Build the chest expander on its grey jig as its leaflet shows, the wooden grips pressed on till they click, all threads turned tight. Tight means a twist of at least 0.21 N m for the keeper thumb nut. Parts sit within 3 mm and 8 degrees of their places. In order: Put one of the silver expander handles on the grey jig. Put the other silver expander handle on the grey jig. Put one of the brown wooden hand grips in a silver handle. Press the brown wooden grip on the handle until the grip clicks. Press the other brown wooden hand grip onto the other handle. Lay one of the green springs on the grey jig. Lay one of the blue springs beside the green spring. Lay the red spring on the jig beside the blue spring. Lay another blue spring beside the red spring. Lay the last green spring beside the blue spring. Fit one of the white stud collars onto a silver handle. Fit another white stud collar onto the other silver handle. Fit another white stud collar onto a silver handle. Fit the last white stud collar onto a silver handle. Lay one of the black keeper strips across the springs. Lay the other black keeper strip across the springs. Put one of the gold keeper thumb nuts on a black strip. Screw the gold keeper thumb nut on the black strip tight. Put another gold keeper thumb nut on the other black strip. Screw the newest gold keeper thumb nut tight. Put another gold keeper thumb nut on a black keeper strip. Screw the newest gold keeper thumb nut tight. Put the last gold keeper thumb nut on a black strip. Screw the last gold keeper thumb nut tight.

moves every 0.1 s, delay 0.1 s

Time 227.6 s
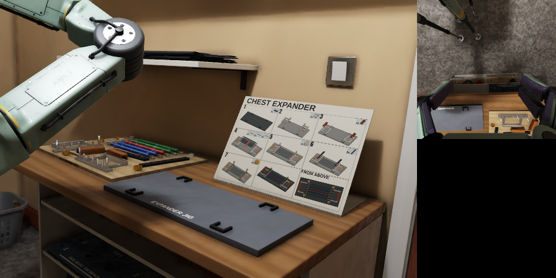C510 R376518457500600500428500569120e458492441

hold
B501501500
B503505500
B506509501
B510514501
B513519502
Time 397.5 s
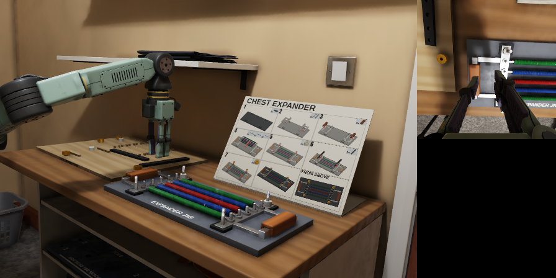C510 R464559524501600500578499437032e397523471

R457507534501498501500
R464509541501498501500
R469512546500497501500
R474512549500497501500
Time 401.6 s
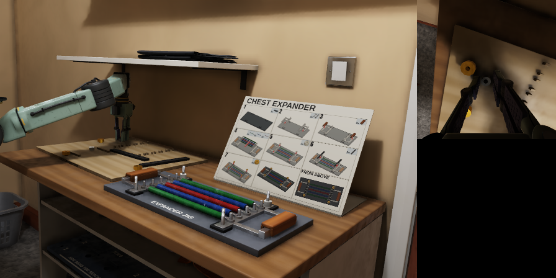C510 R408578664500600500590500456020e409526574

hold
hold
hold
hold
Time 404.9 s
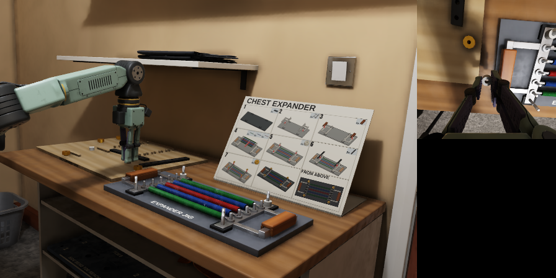C510 R446565523500600500579500438018e384526458

R512494447500502500500
R511494451500502500500
R509495460499502500500
R507496470499502500500
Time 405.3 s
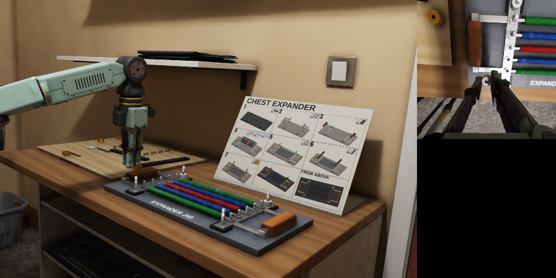C510 R451563503500600501577501436018e379527454

R505496481499502499500
R503497490
R501499496
hold
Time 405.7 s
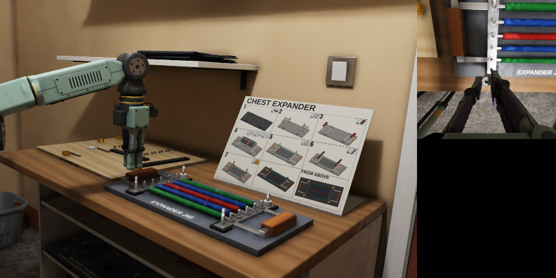C510 R454561494501600500575500434018e377527453

hold
hold
R505503499
R510506498
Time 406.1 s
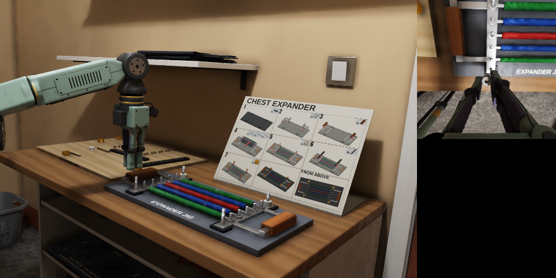C510 R454561493501600500575499434018e377527453

R510507498501500501500
R506507499
R504508499e500500500
R503508500e499496501
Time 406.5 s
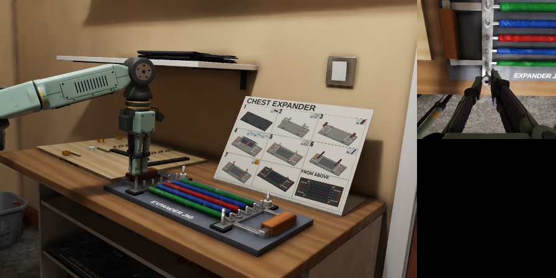C510 R457564493499600501575501434018e380529454

R500505502e496493501
R498503503e496492501
R496503501
R496504498500500500500
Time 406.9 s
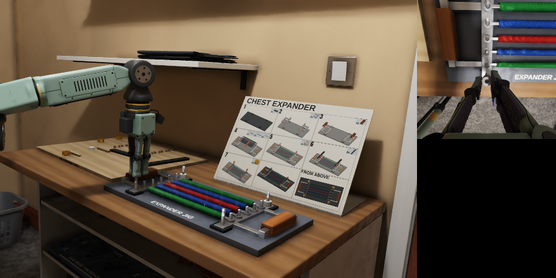C510 R457565493500600500575500434018e378526455

R499504496
R502503498
R502506500
R501510501
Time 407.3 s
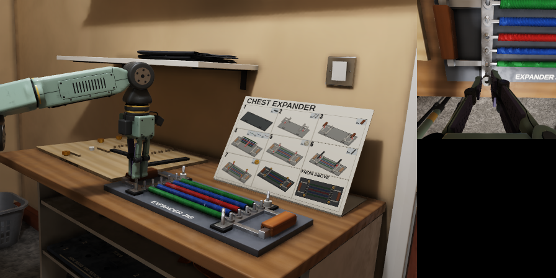C510 R457567493500600501575500434018e378526454

R501510499
R501506497
R499503500
R497503503
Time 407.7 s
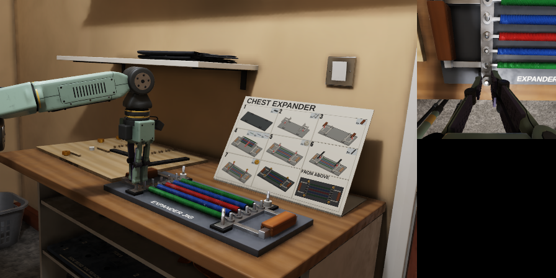C510 R457570492500600501575500434018e378528454

R500503501
R503501498
R501500500
R498500503
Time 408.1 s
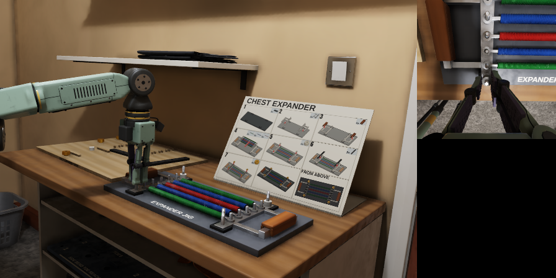C510 R457571493500600500575500434018e378528454

R498501502
R500502500
hold
hold
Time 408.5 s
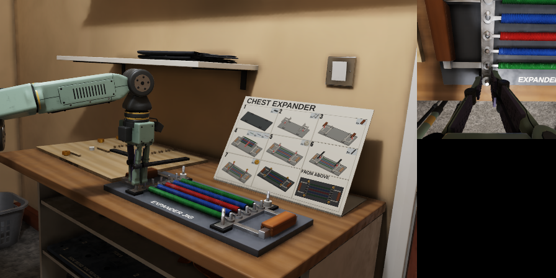C510 R457571493500600500575500434018e378528453

hold
R500506500
R500512500500500500510
R500510500500500500507
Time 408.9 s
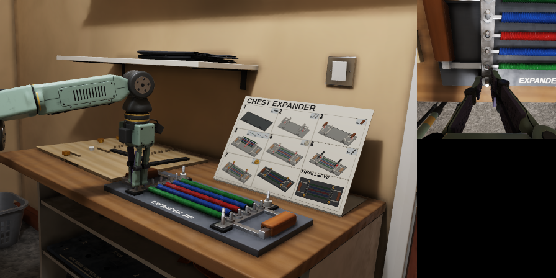C510 R457573493500600500575500434018e378528453

R500504500
hold
R500498499
R500490500
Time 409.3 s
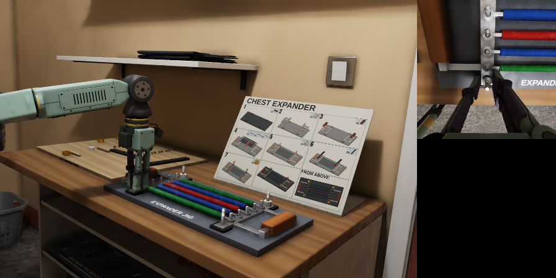C510 R457575493500600500575500434025e378530453

R500482500
R500478501
R498478504
R494481513500501500500
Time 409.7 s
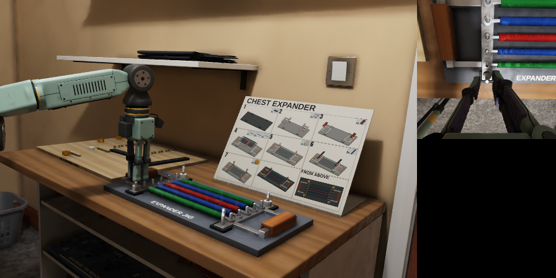C510 R457567493500600500575500434025e378527454

R489485523500502500507
R483489533500503500500
R479493542500503500500e503495504
R477497547500503501500e507497505
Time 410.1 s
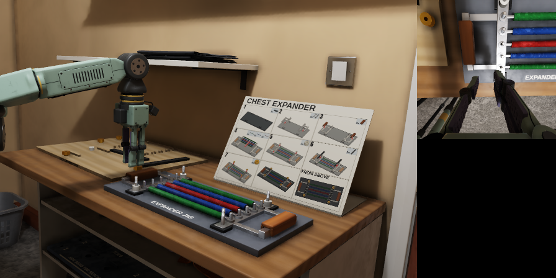C510 R451561504501600500573500432032e377522456

R476499550e509497506
R476501548501502500500e512499507
R476503550501503500500e513497509
R476504550501503500500e517498512
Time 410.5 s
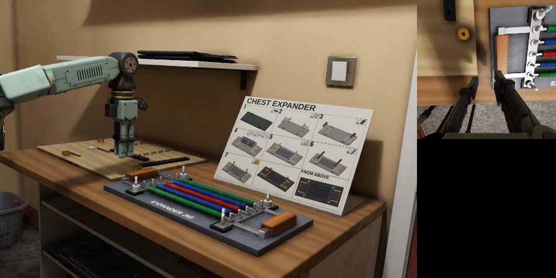C510 R440561525501600500571500429032e381521458

R475505550500503501500e524504514
R475506550500503501500e525501517
R476507549501503500500e521494520
R476507550501503500500e526499523
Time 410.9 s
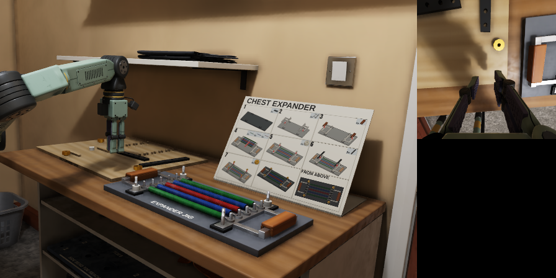C510 R428563546500600499567499426032e389520465

R476507549501503501500e531504527
R476507549501503501500e528498530
R475508550501503500500e529499535
R476507549e531504539
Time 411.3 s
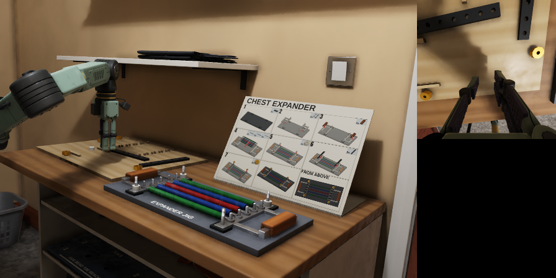C510 R416566567500600500564500423032e401519477

R477507549501502500500e528501542
R476507549501503500500e528505547
R475507549500503500500e525504549
R476507548500503501500e518499550
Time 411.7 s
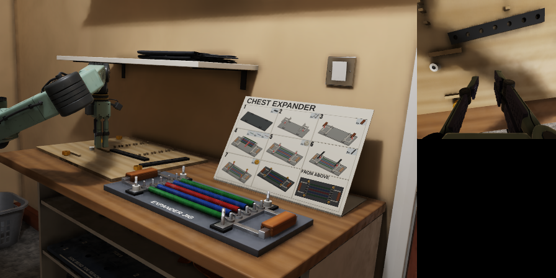C510 R405569588500600500561500421032e413520497

R476505549501503500500e518505553
R478505545501503500500e514507549
R482504538501503500500e507501541
R487503527e502497528
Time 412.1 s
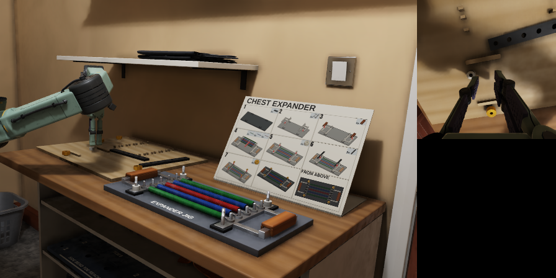C510 R394572608500600499557500418032e419521520

R493501515501501500500
R497501507
hold
hold
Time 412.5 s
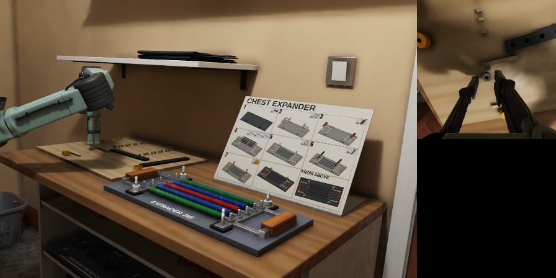C510 R391572614500600500556500417032e419520529

hold
R500507499
R500514499
R500513500
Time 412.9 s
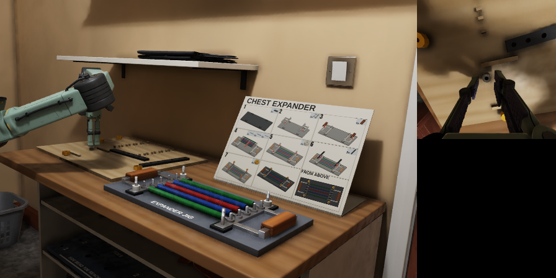C510 R391574614500600500556500417032e419520528

R500509500
R500505500
hold
hold
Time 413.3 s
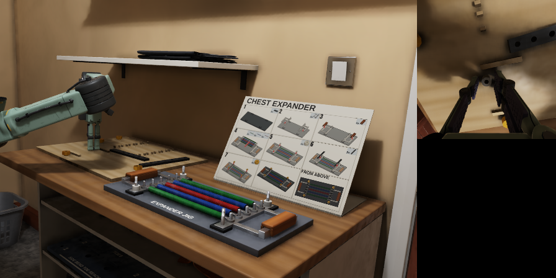C510 R391578614500600500556500417032e420522528

R500500500500501500477
hold
R500500500500500500500
hold
hold
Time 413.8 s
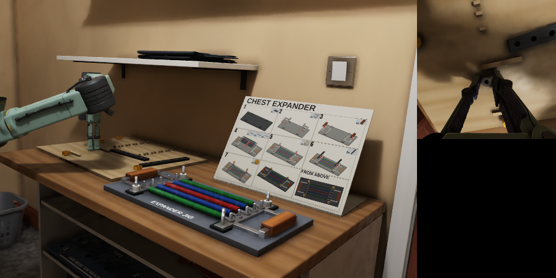C510 R391578614500600500555500417022e420522528

hold
R500499499
R503495494
R508490486500499500500
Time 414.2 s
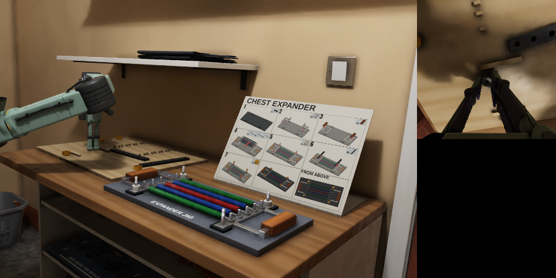C510 R391578614500600500555500417018e420522528

R515489474500498500500
R521490463500498500500
R525491457500498500500
R527491453499497500500
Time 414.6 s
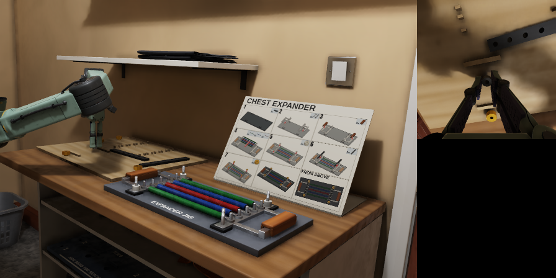C510 R397574604500600501557501418018e419522516

R527493451499497500500
R527494453499498500500e487515456
R528494452499498500500e484513458
R527495453499498500500e475497459
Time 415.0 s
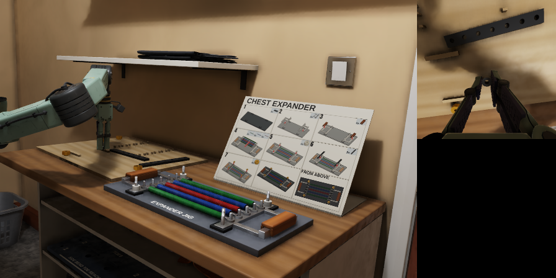C510 R410570583500600501560501420018e415528494

R527495452499498500500e473496461
R527495453499498500500e472496465
R527496453500497500500e470494468
R527496452
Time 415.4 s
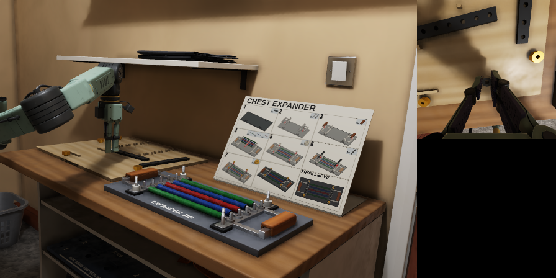C510 R422568563500600501563501422018e404528477

R527496452499498499500e475498477
R528497453499498500500e475493481
R527496454499497500500e480498484
R527496452
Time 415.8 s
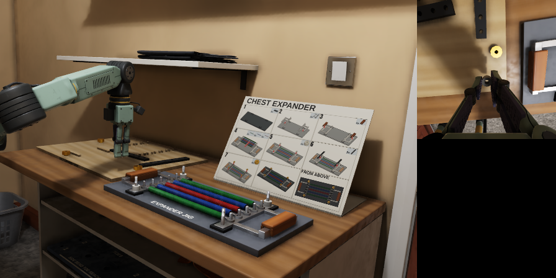C510 R435566543499600501565501424018e393526465

R527497452500498499500e484500488
R527497453500498499500e484492492
R527496454499498499500e489494495
R528496452499497500500
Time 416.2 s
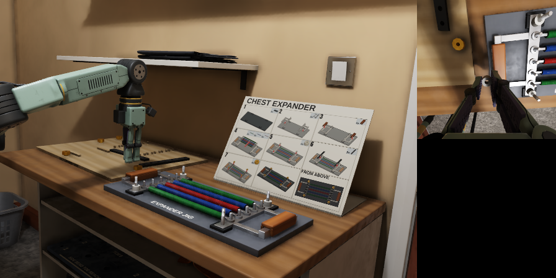C510 R448565522500600501568501427018e386526460

R527497453
R528497452499498499500
R527497454499497499500
R527497454
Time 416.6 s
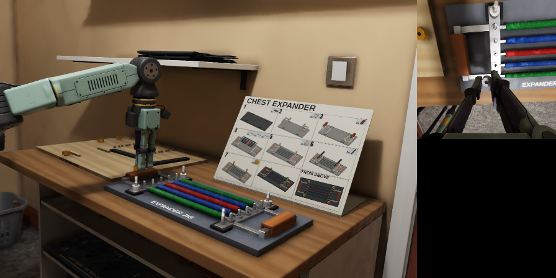C510 R461563502499600501571501429018e385527459

R528498453499498499500
R527498454499497499500
R526498456
R524498460499498499500
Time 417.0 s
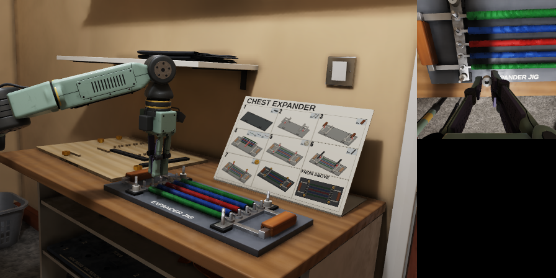C510 R473562482499600501573501432018e390528461

R518499471499498499500
R512498483
R506499493499499500500
hold
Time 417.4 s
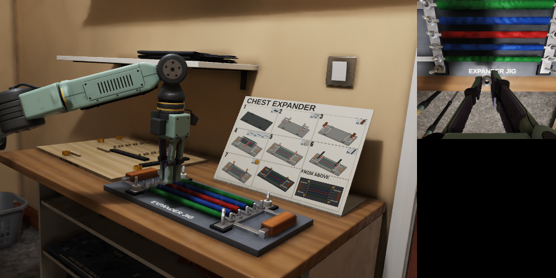C510 R481561468500600501575501434018e395528466

R501500501
hold
hold
B500495500
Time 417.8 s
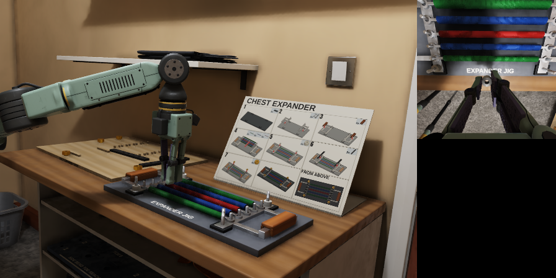C510 R482561468500600500575500434018e396528467

B500488500
B500480500
B500473500
B499468500
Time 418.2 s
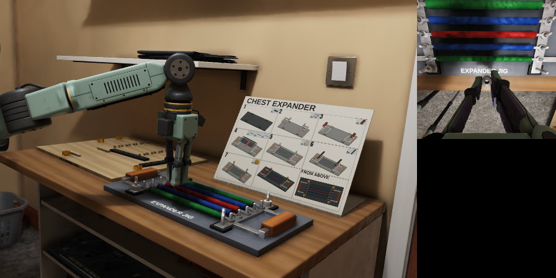C510 R486561464500600500575500434018e399528464

B499465500
B500462500
B500463500
B500465500
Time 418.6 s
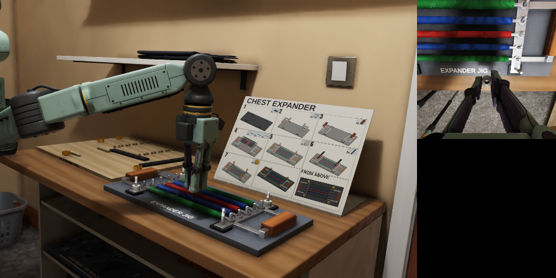C510 R498561453500600500575500434018e411528454

B500469500
B500473500
B499480500
B499489500
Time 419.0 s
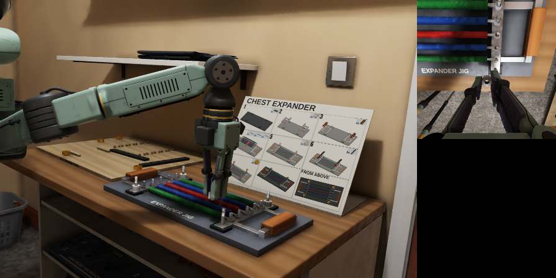C510 R508561445499600500575501434018e422528445

hold
hold
hold
hold
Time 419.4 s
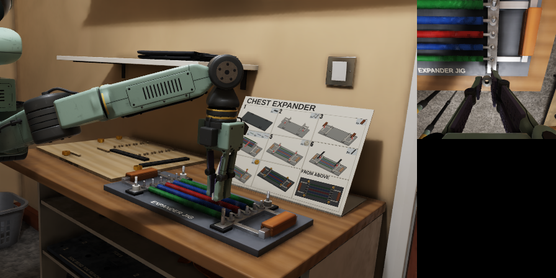C510 R509561444500600500575500434018e424528443

hold
hold
R506503498502500498500
R511507496503500497500
R511509497503500497500
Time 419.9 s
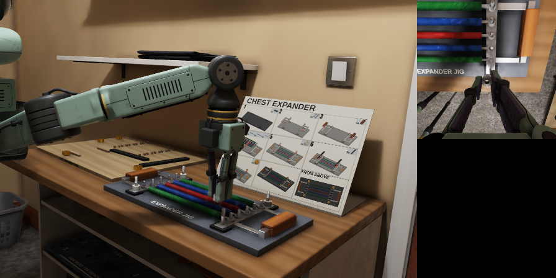C510 R511562443501600502575500434018e424528443

R507509499
R504508499
R503509499500500499500
R500506501
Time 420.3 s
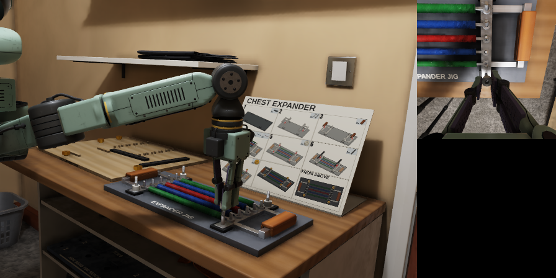C510 R514566443503600504575500434018e425531444

R498505503
R497505501
R497505498
R500501497
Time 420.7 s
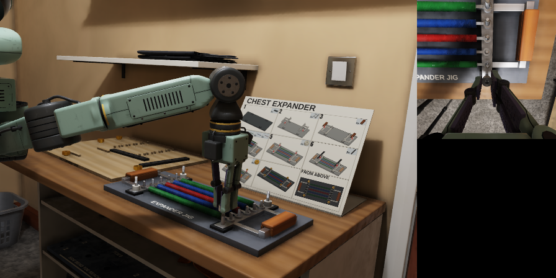C510 R513567443504600504575500434018e424531442

R502500497
R502505498
R500511500
R501511498
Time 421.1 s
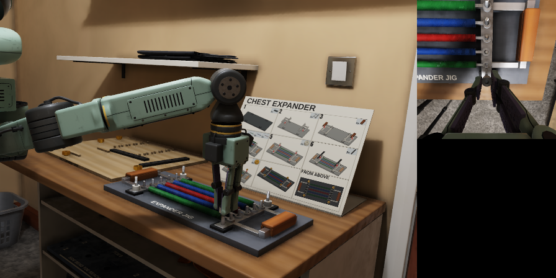C510 R513569443504600504575500434018e425532442

R501505497
R499504499
R497504502
R500504500
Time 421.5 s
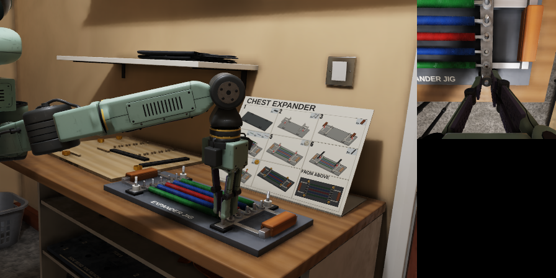C510 R513570443504600504575500434018e424533441

R503502497
R501500500
R498501503
R499501502
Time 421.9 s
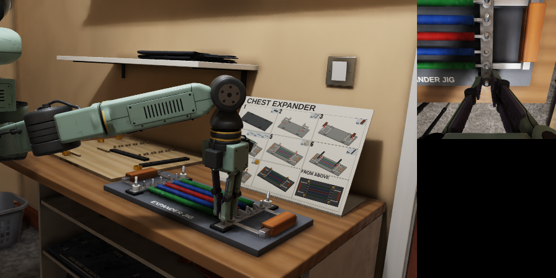C510 R513571443504600504575500434018e424534441

R500501499
R501501498
hold
hold
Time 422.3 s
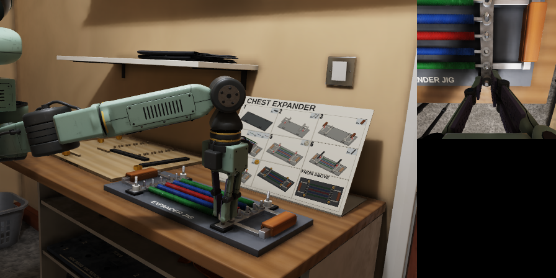C510 R513572443504600504575500434018e424534441

R500507500
R500513500500500500510
R500511500500500500507
hold
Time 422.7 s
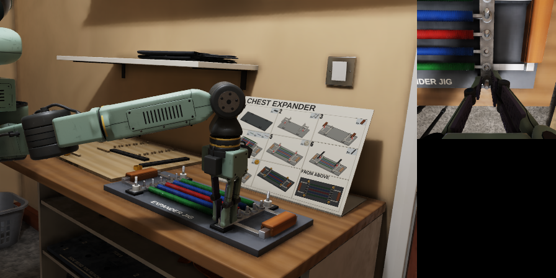C510 R513575443504600504575500434021e423535440

hold
R500498500
R500489500
R500480500
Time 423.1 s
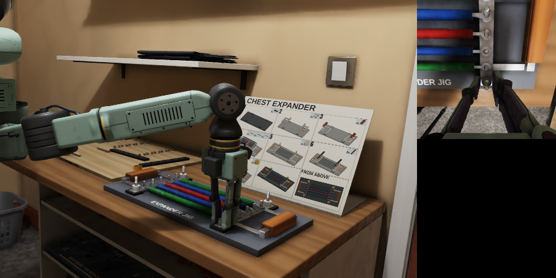C510 R513575443504600504575500434025e423536440

R499475502
R498476505500502501500
R494479514500506501500
R488485525500510501513
